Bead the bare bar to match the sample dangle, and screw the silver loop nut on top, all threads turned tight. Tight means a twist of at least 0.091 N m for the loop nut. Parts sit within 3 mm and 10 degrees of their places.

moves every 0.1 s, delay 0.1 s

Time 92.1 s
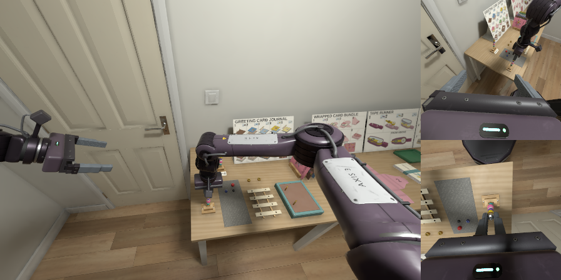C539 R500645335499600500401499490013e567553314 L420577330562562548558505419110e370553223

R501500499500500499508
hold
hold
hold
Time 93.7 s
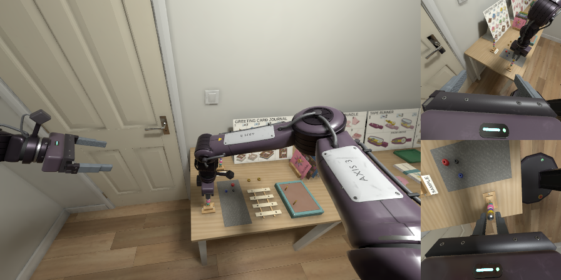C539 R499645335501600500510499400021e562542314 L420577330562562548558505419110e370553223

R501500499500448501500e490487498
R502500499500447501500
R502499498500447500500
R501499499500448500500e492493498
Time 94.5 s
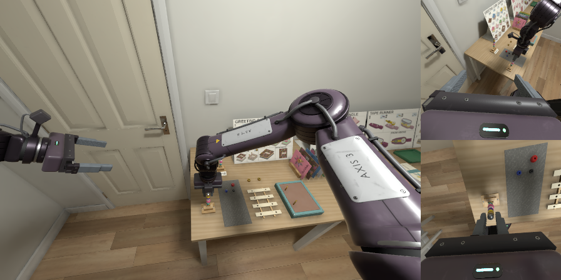C539 R500645335500600500599500515021e557533312 L420577330562562548558505419110e370553223

R501499499500448500500e498500500
R501499499500448500500e502506502
R501500499500447501500
R501500499500447501500e498500500
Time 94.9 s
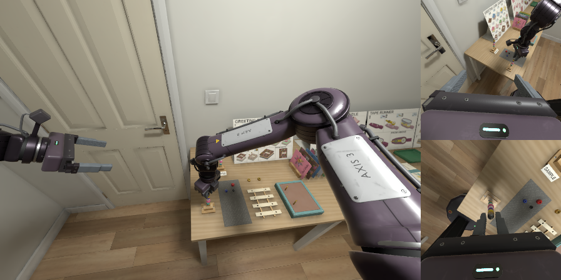C539 R500645335501600500557499582021e558533313 L420577330562562548558505419110e370553223

R501499499500448500500e499504501
R501499499500448500500
R501499499500447500500e498500500
R501499499500447500500e501505501
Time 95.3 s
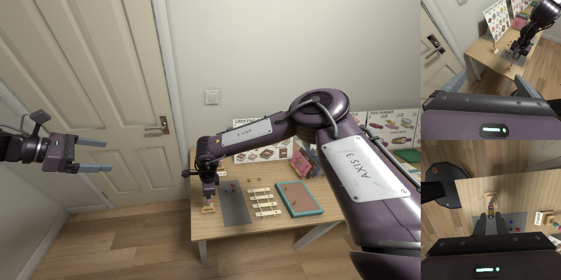C539 R499645335500600500480500598021e557532312 L420577330562562548558505419110e370553223

R502500499500447501500e499501500
R502500499500451501500
R501499499500470500500
R501499499500490500500
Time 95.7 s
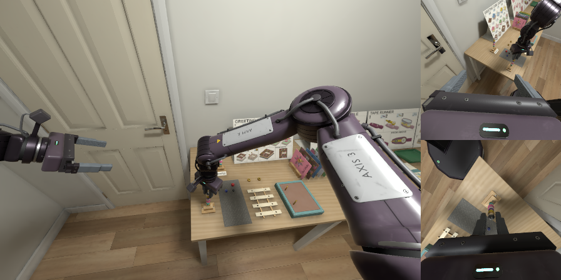C539 R500645335499600500416499554021e557531312 L420577330562562548558505419110e370553223

hold
R501500499500501500479
hold
R501499499
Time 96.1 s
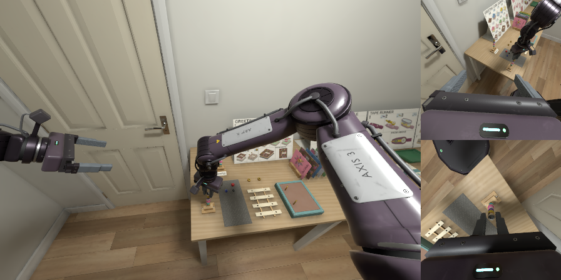C539 R500645335500600500411500546021e556530312 L420577330562562548558505419110e370553223

hold
hold
hold
R501499499501501500500
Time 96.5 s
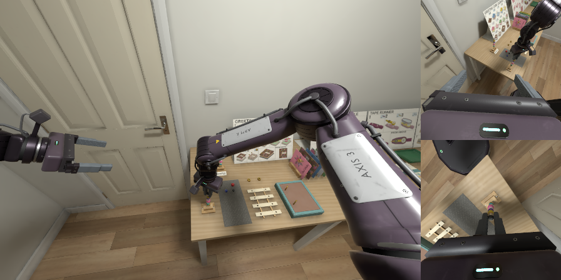C539 R499645335500600500412500547013e556530312 L420577330562562548558505419110e370553223

R501499499501507500500
R501500500500517500500
R501500500500532500500
R502500499500545500500
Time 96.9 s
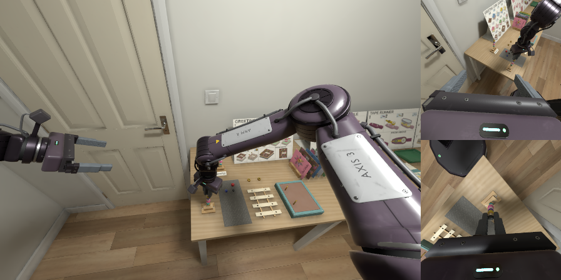C539 R499645335500600500418500558013e557531312 L420577330562562548558505419110e370553223

R502499499501550500500
R502499499500551500500
R501499499500551500500
R501500499500551500500
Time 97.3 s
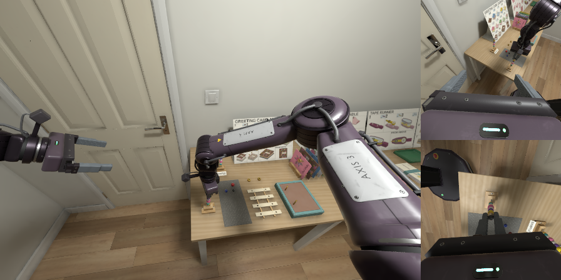C539 R500645335500600500478500598013e561538313 L420577330562562548558505419110e370553223

R501500499500551500500
R501499499500552500500
R502499499500552500500
R502499499500551500500
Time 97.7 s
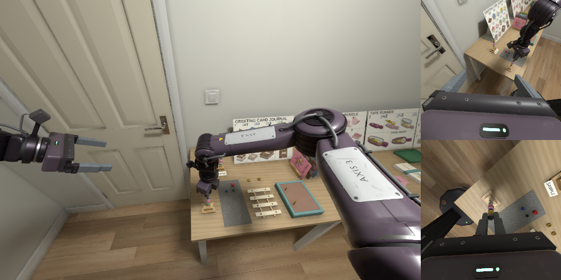C539 R499645335500600500554500584013e564545314 L420577330562562548558505419110e370553223

R502500499500551499500e500508501
R501500499500551499500e496500501
R501500499500551499500e496500501
R501500499500551499500e495499500 Le500505505
